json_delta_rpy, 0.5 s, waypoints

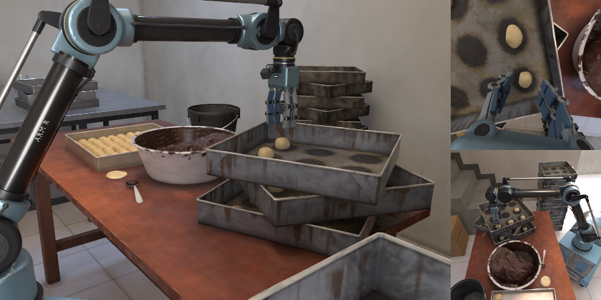R 765 -617 232, 0 1 -100, 77 64 0, 62. Camera -457 -601 478, 95 12 -27, 13 -99 0

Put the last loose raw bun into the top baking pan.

{"arm": {"position": {"x": -21.0, "y": 25.1, "z": 68.0}, "rotation": {"roll": -0.1, "pitch": -0.1, "yaw": 0.0}}}
